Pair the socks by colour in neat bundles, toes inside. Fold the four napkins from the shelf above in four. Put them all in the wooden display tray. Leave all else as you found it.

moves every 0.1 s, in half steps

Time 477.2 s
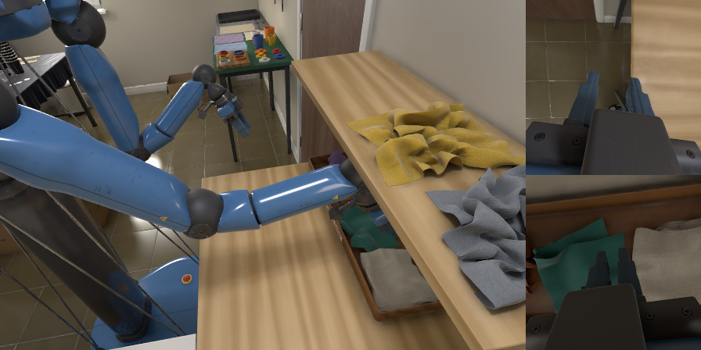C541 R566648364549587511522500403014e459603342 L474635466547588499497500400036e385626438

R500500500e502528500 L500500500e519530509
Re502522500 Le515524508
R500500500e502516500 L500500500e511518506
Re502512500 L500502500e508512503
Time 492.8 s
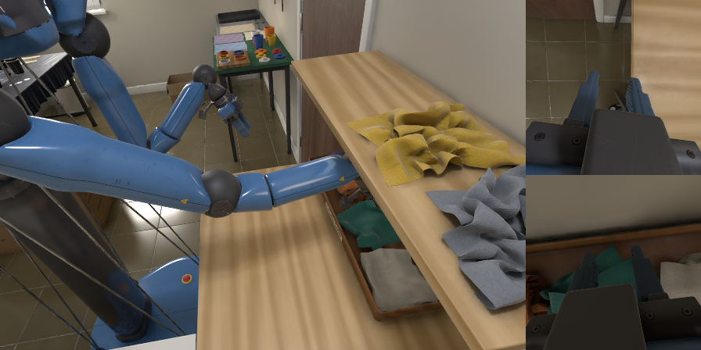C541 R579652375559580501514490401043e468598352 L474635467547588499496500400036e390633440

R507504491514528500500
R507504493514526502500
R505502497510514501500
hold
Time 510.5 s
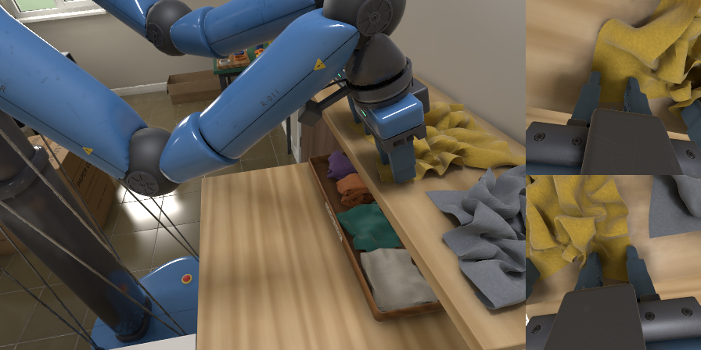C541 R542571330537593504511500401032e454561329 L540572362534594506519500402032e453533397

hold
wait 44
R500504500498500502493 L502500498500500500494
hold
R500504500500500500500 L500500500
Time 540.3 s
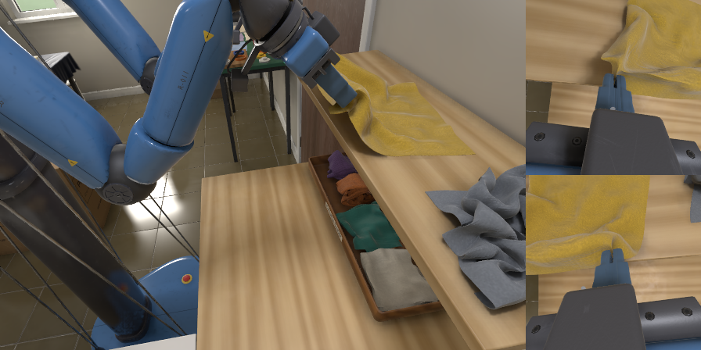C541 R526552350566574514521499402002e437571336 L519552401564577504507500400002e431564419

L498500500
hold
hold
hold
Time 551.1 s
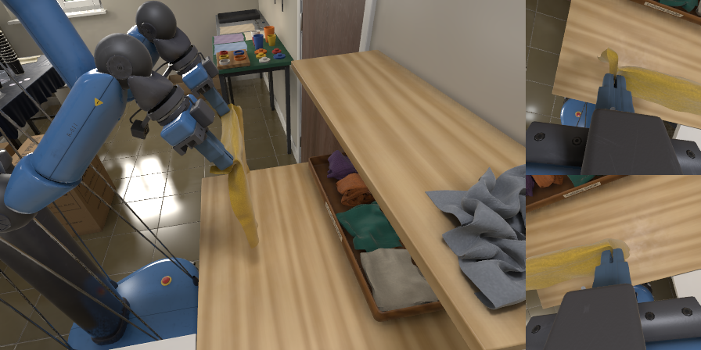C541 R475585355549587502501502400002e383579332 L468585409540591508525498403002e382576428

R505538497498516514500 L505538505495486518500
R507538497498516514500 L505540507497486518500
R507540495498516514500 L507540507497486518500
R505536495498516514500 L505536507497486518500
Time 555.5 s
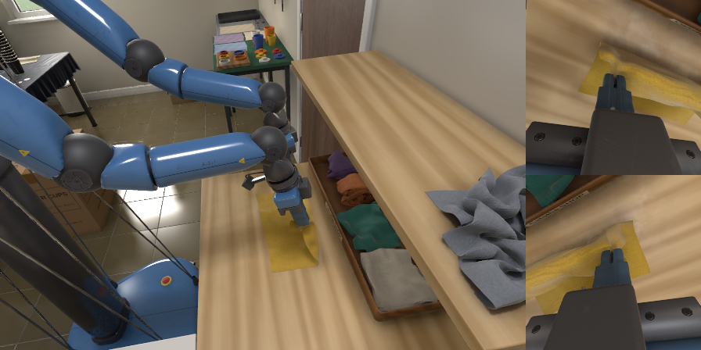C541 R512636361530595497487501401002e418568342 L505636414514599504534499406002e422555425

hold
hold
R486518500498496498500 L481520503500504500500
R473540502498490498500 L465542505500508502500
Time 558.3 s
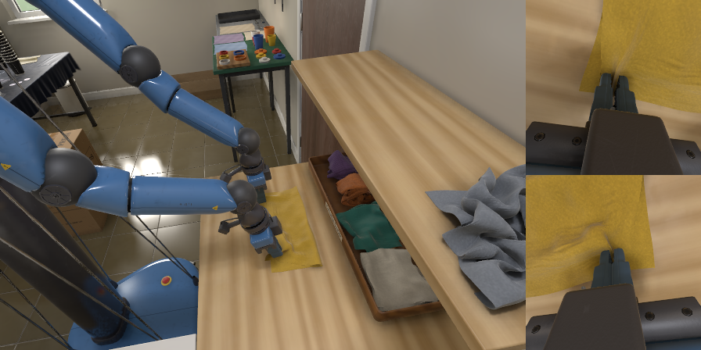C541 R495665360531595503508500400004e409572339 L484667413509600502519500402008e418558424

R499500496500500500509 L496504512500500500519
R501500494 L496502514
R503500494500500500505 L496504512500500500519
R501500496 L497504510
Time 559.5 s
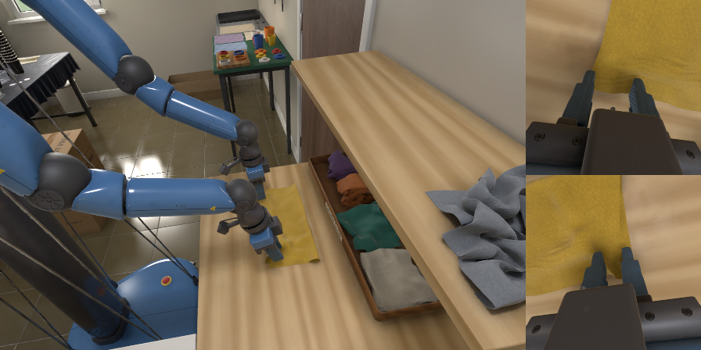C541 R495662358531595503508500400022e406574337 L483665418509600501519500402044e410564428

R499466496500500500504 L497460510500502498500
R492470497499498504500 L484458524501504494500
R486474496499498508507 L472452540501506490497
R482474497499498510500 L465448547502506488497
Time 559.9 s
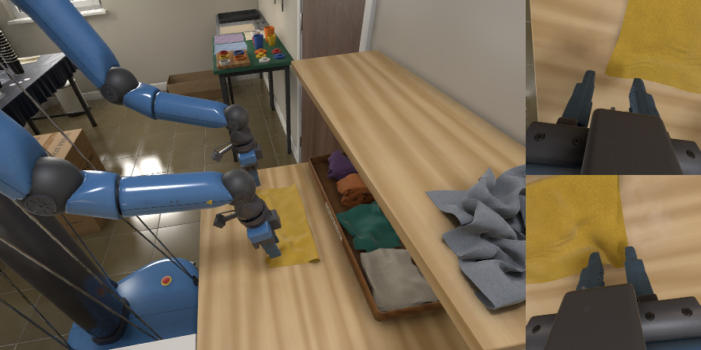C541 R493654357527596503509500400029e403575336 L478653425514599501516499401044e396572432

R480474497499496510503 L463446549502506486500
R482474497499496510500 L462446551502508486500
R482474495499498510504 L465446549502508488500
R482476495499496510500 L465446549502506488500
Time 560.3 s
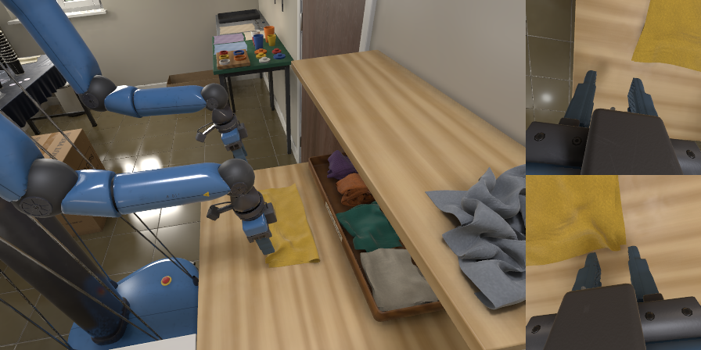C541 R489649356520598502512500401036e401575336 L470641436524597501510499401041e378577436

R482476497498496512503 L465446549502506488500
R482474497498498512500 L465448549502508488500
R484474498499496510504 L465448549502508486497
R482474495499496510500 L465446549502508486497
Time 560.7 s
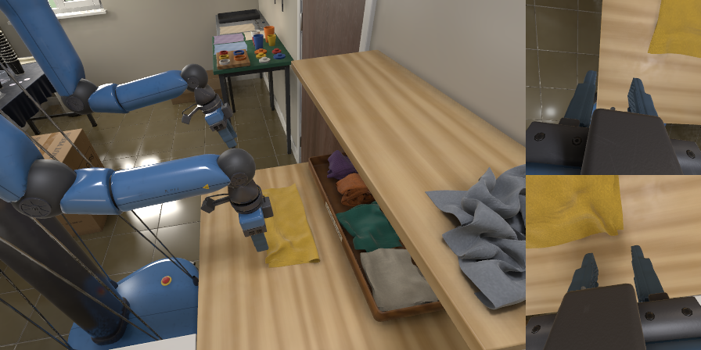C541 R486644355512599502515500401043e401575336 L463631445533594500505499400041e365579437

R482474495499498510503 L465444549500506488500
R482474497499498510500 L465446549500506488500
R482474497499496510504 L465446549502508488500
R482474497499496510500 L465446547502506488500
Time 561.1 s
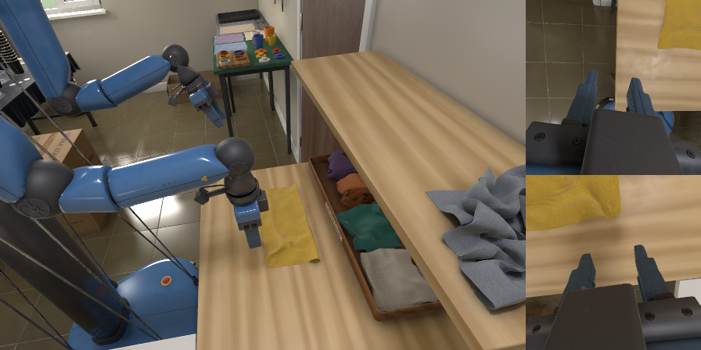C541 R481637354504600501517500402050e401575336 L454616458543590498498499400038e355579435

R484476496499496510500 L467448546502506488500
R490484499499498508500 L478468529501504492500
R496494499
hold
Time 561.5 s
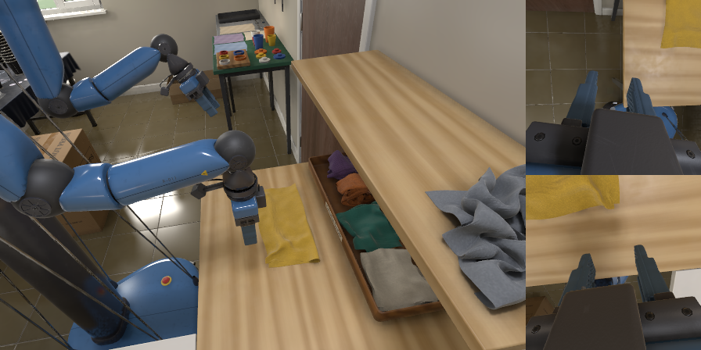C541 R479634354500600500519500402050e402575336 L450611463547588498496499400038e352578432

L502500500
hold
hold
B502500500
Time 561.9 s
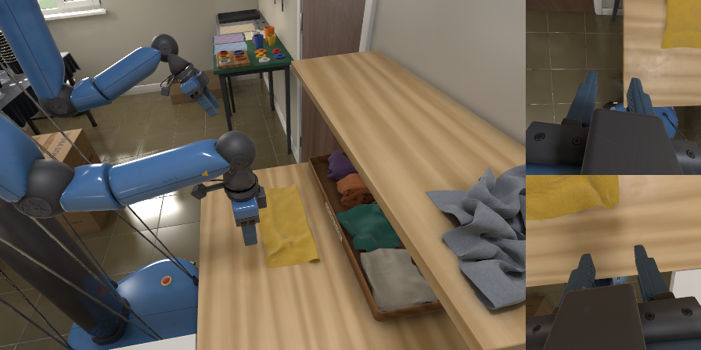C541 R479634354500600500519500402050e402575336 L451611463547588498496499400038e352578432

B507500500
B515499499
B522499499
B528499499
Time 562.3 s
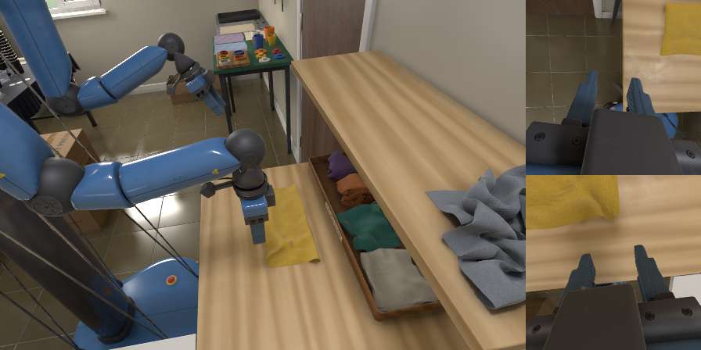C541 R486634354500600500518500402050e407575336 L457610463548588498496499400038e358578433

B531499499
B532498499
B530498499
B526499499
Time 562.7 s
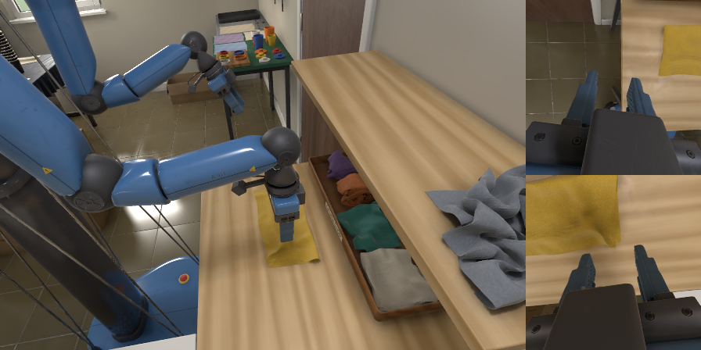C541 R501635355499600500518500402050e421575337 L473611464547588497496499400038e372578434

B519500499
B512500499
hold
hold
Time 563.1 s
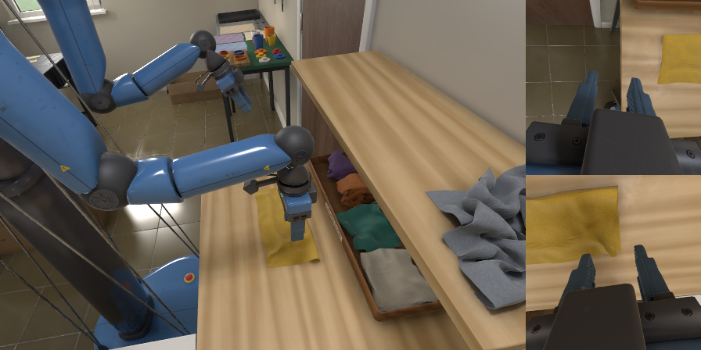C541 R505635356499600500518500402050e427575338 L477611465547588497496499400038e378578435

hold
hold
hold
hold
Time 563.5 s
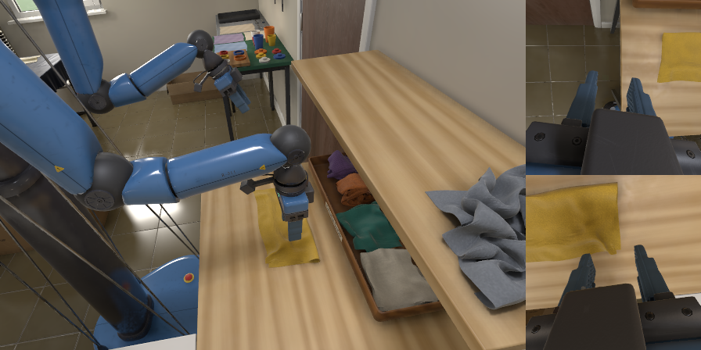C541 R504634355500600500518500402050e427575338 L476611464547588497496499400038e378578435

hold
R500508500e500508500 L500508500e500508500
R498522500e500524500 L498522500e500524500
R498536500e500538500 L498536500e500538500
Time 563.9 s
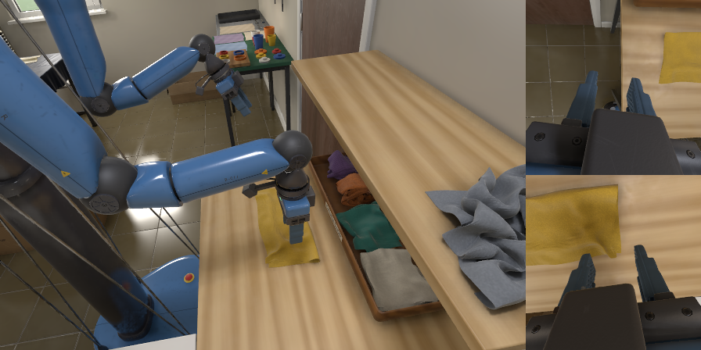C541 R505638356500600500518500402050e427577338 L477615464547588497496499400038e378581435

R500546500e500542500 L498546500e498542500
R500552500e500542500 L500552500e498540500
R502546500e500540500 L502546500e498540500
R500540500e500540500 L500542500e500540500
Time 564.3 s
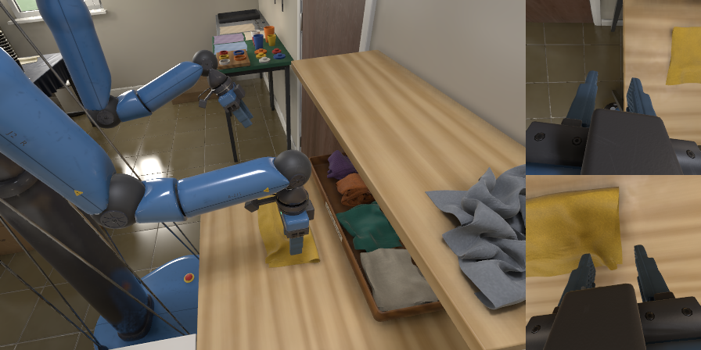C541 R505649356500600500518500402050e427587338 L477625465547588497496499400038e378590435

R500538500e500540500 L498538500e500540500
R498540500e500540500 L498538500e500540500
R498538500e500540500 L500538500e500540500
R500532500e500540500 L500534500e502540500
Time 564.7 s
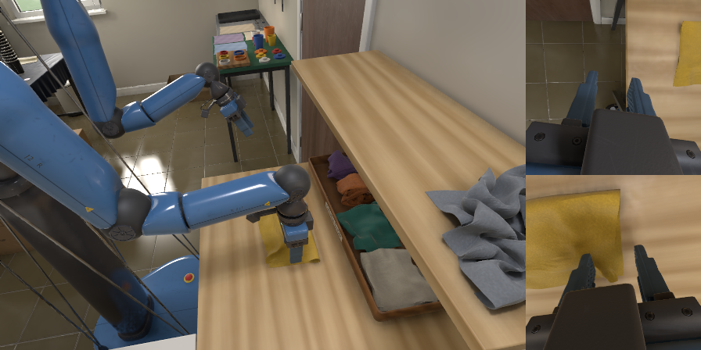C541 R505658355500600500518500402050e427596338 L477634464547588497496499400038e378599435

R500520500e500536500 L500520500e504536503
hold
hold
hold
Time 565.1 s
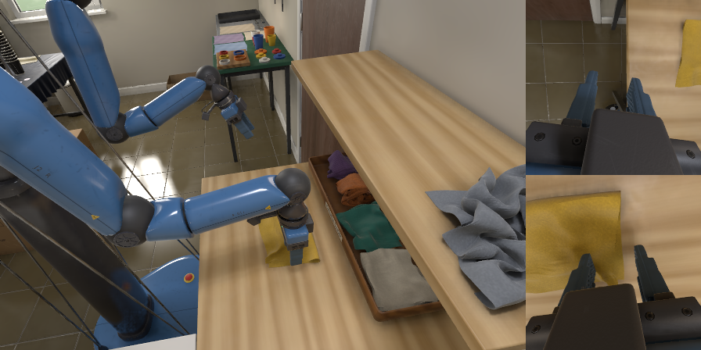C541 R505659356500600500518500402050e427600338 L477636465547588497496499400038e378604435

hold
hold
R495508505500506500497
R490516513500510500496
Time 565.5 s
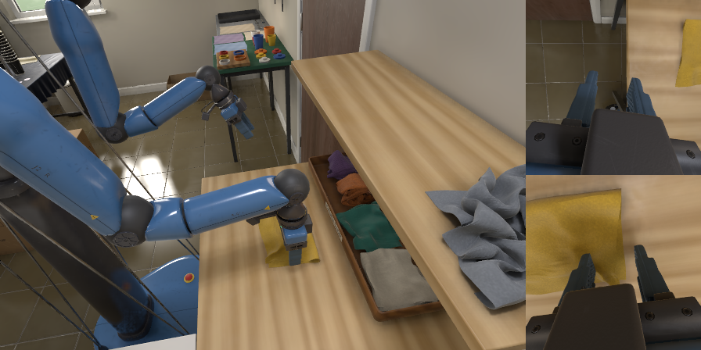C541 R504661356500600500515500401050e426600338 L477636464547588497496499400038e378603435

R488518514500512500500
R490516515502512500500
R490516515502512500496
R490518513500512500500
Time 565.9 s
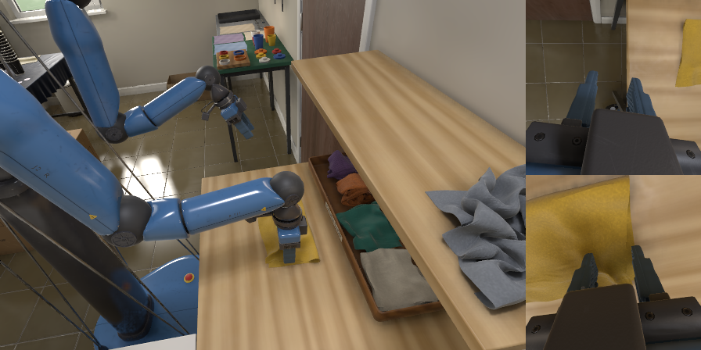C541 R502664360499600501506501400044e425601338 L477636464547588497496499400038e378603435

R493520507500508498500
R498520502
R500514500
R500506500
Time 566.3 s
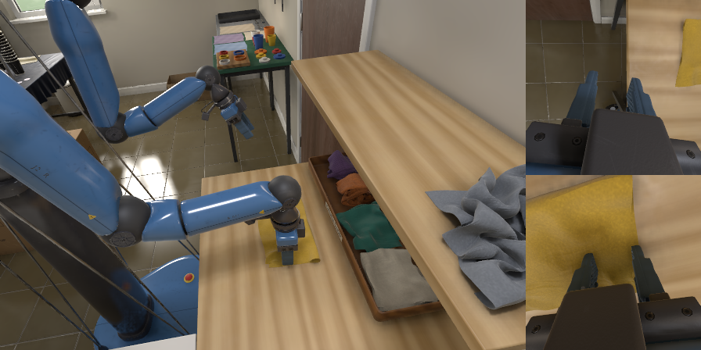C541 R501668360500600501503501400044e424601338 L477636465547588497496499400038e378603435

R500506500
R500508500
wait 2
R500508500502500502500
R500508500504500503492
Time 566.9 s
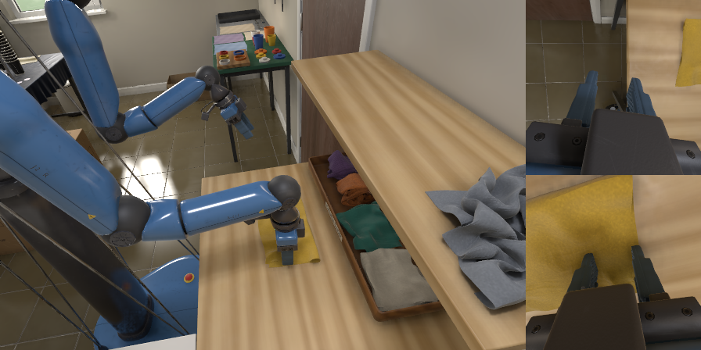C541 R501668360501600501503501400044e424601338 L476636465547588497496499400038e378603435

R499508504
R499508508502498500490
R499508510502498500493
R498508512502500502490
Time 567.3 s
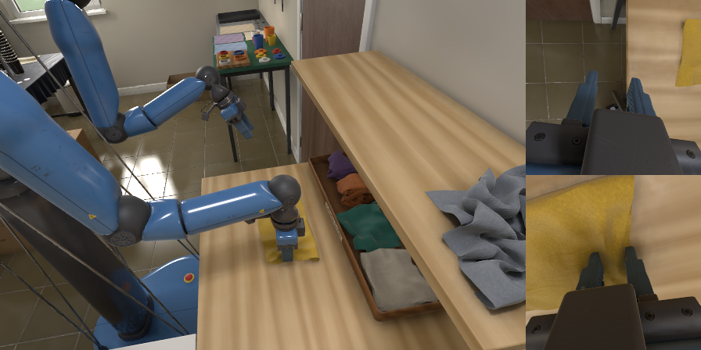C541 R501668361501600502503502400029e424601339 L476636464547588497496499400038e378603435

R498508512502500502492
R498508512502500502490
R498508512
R499508510500500500493
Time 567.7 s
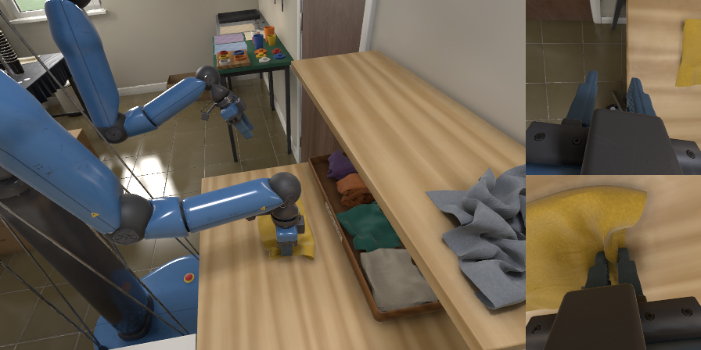C541 R501668364500600502503502400015e425600339 L476636464547588497496499400038e378603435

R497508508500498500493
R497508506500498502495
hold
hold
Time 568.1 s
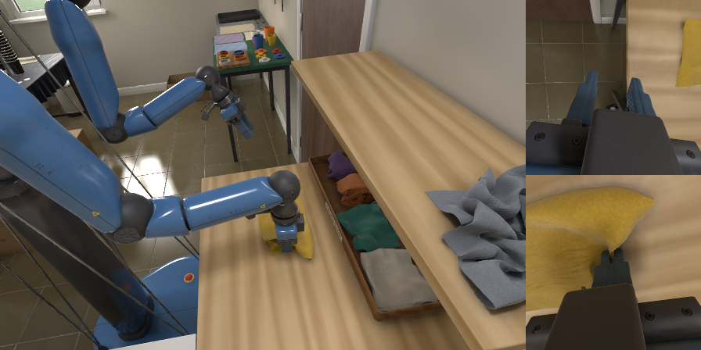C541 R501668365500600501504501400003e425600340 L476636464547588497496499400038e378603435

hold
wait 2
R497488504498500502500
R497470508494498501500
R500458514490498499500
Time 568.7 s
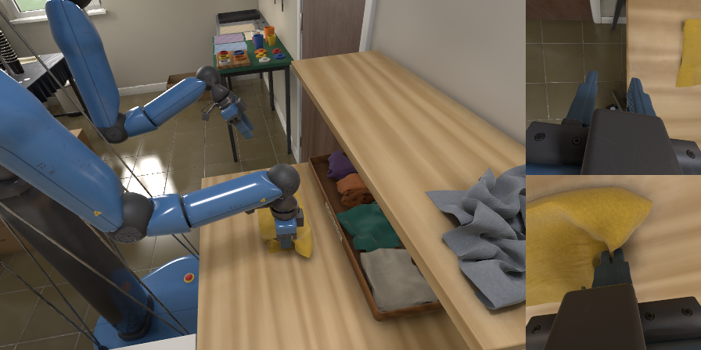C541 R501663366500600498504498400003e425600340 L477636464547588497496499400038e378604435

R497456522490498499500
R494456527490498499500
R495460532490498501500
R497464538490498501500
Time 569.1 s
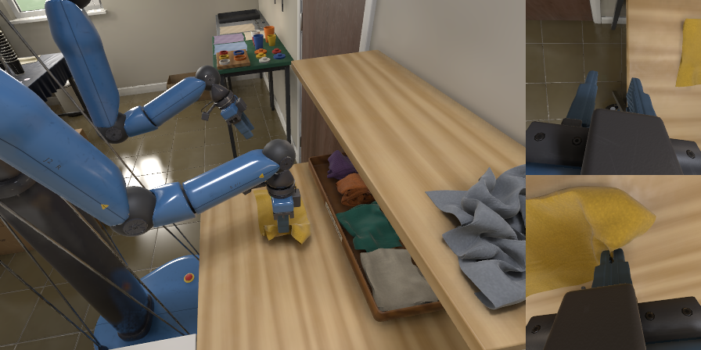C541 R500654373501600491506491401003e427600344 L477636464547588497496499400038e378603435

R496470540492496499500
R496484526496498499500
R499494508
hold
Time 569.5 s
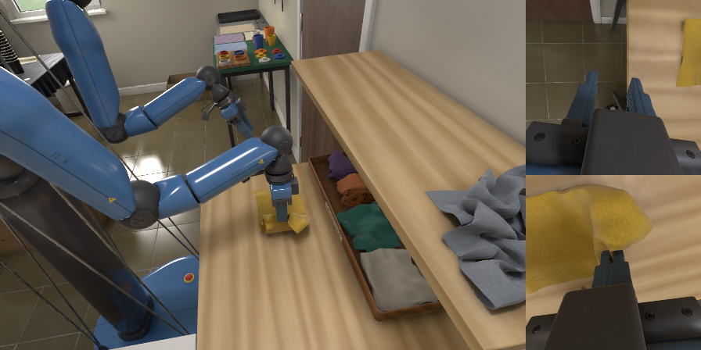C541 R499651377502599488507488401003e428599347 L477636465547588497496499400038e378603435

hold
hold
hold
hold
hold
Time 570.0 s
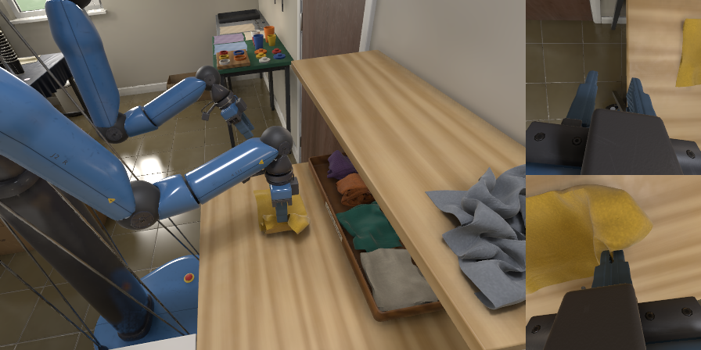C541 R499651377501599488507488401003e428599346 L477636465547588497496499400038e378603435

hold
R497492522494498499500
R493482546490498501500
R492482555490498501500
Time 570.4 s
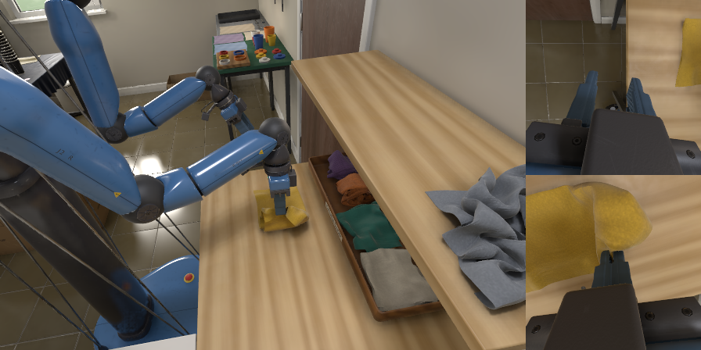C541 R499649384502599483507483402003e430598350 L477636464547588497496499400038e378603435

R492488555492498499500
R492494555492498499500
R492498555490498499500
R492504555490496499500
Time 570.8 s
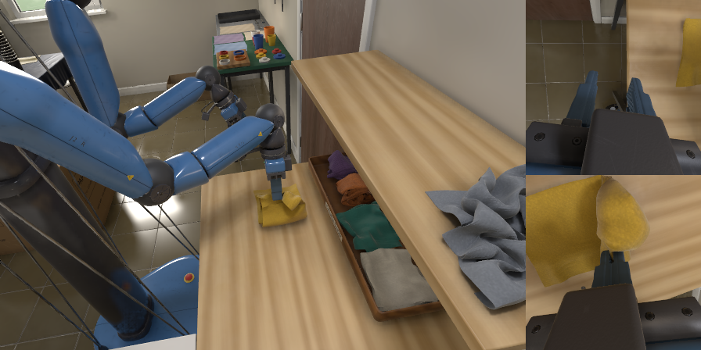C541 R497648396503597476509476403003e433594358 L477636464547588497496499400038e378603435

R492510553492496499500
R493516549492498499500
R493520546492498499500 L500500500
R494526540492498501500
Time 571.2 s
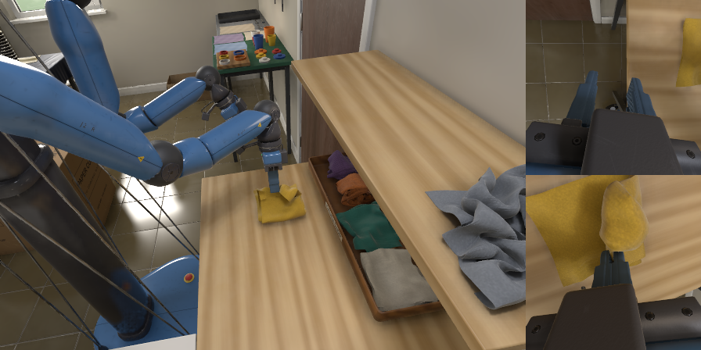C541 R495652407504595469511469406003e436589367 L477636465547588497496499400038e378603435

R495530534490498501500
R496534530490498499500
R497536524492498499500
R498540516492498499500
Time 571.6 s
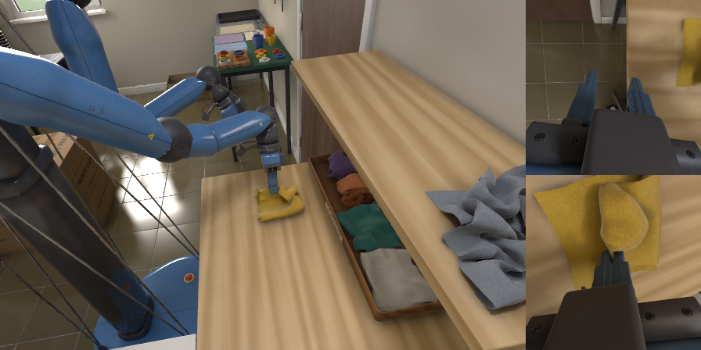C541 R495660413505592462512462408003e441582377 L477636464547588497496499400038e378603435

R499538508492498499500
R499522504
hold
R498502498
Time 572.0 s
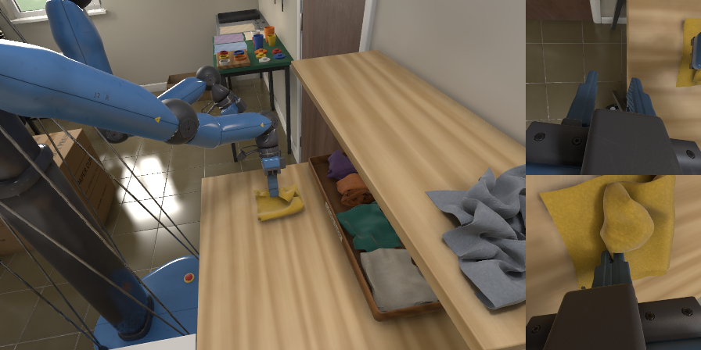C541 R495664414505591460512459409003e445575383 L477636465547588497496499400038e378603435

hold
hold
hold
R494500499
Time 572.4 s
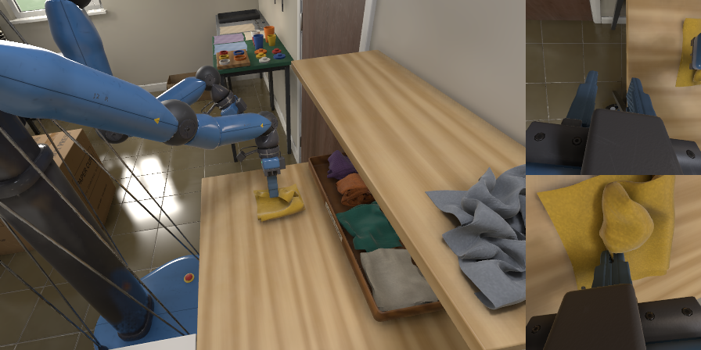C541 R494664413505591460512460409003e445575383 L477636464547588497496499400038e378603435

R488500498500498500510
R490498499498498500506
R496498501498500500513
R499498504
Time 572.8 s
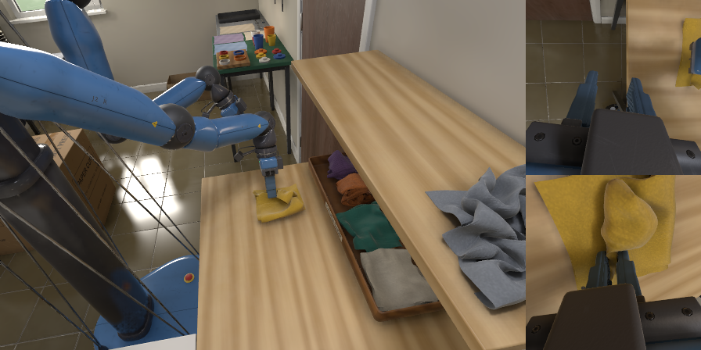C541 R493664413506591459513459410013e443577382 L477636464547588497496499400038e378603435

R499498506500500500504
R499486510
R498470516500500500503
R495464518
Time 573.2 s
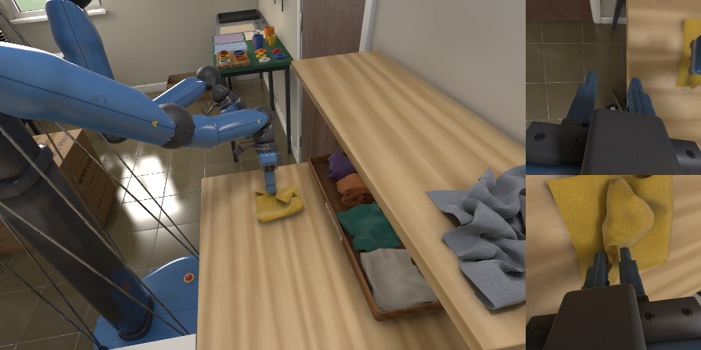C541 R492660416506591459513459410018e442577382 L477636464547588497496499400038e378603435

R498466514502500500506
R505474495510500501500
R512480473520498503500
R514482462525496506506
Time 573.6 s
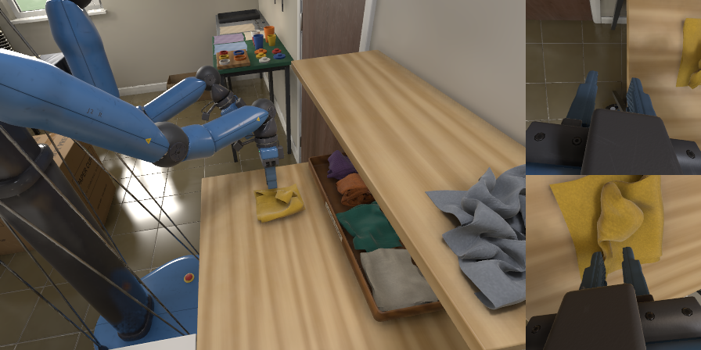C541 R494654414505595469514469406029e439584375 L477636465547588497496499400038e378603435

R517478456528496504500
R517484456528496504500
R514500458525496506500
R512514461521496505504
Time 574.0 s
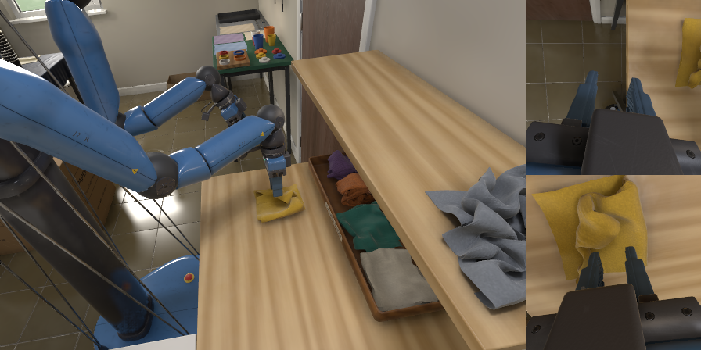C541 R497652405502599489518489402034e435592361 L477636464547588497496499400038e378603435

R510518461520498503500
R510518461520498503500
R510518461522498503500
R507514467518498503500
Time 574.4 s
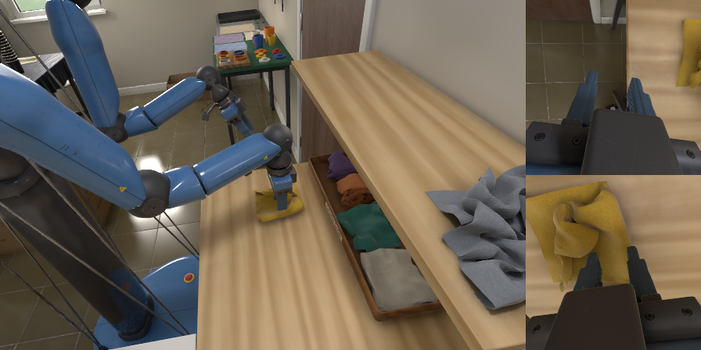C541 R499656396499600505520505402034e432596352 L477636464547588497496499400038e378603435

R504506484
R502502498500500500503
R500500502
R500500502500500500500
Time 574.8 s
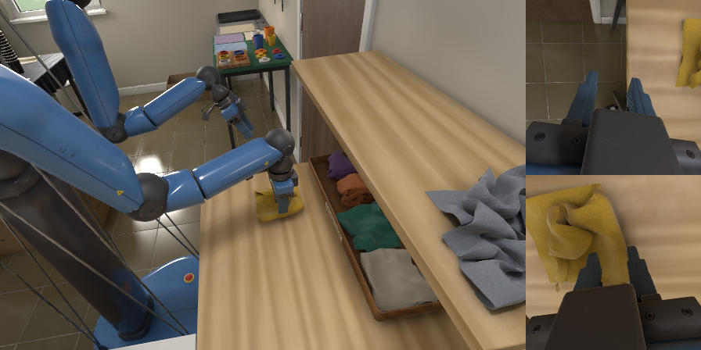C541 R500657395499600507520507402034e431597350 L477636465547588497496499400038e378603435

hold
R500498498
hold
hold
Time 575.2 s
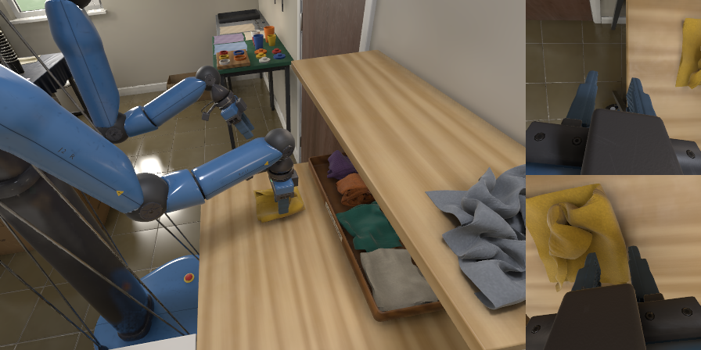C541 R500657395499600507520507402037e431597350 L477636464547588497496499400038e378603435

hold
R496518499
R494536499
R494538499
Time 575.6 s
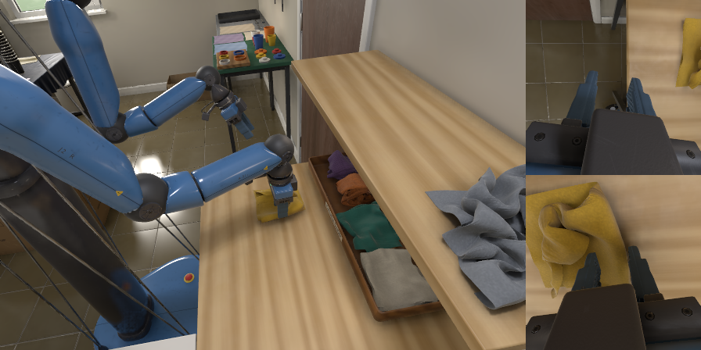C541 R499662395499600507520507402037e431597350 L477636464547588497496499400038e378603435

R498534500
R500526500
R500518500
R500512500
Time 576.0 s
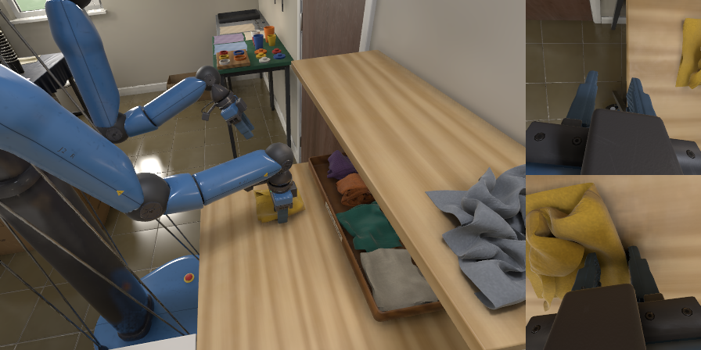C541 R499668395499600507520507402037e431597350 L477636464547588497496499400038e378603435

R500508500
R500506500
hold
hold
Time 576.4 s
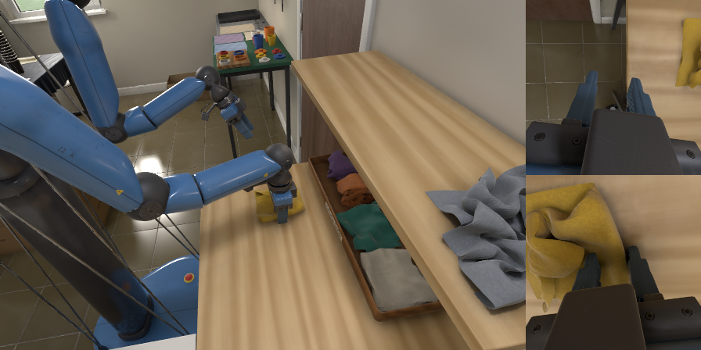C541 R499668395499600507520507402037e432597350 L476636464547588497496499400038e378603435

R500506502502500502494
R499506506504500501488
R499506508
R499506510504498501482
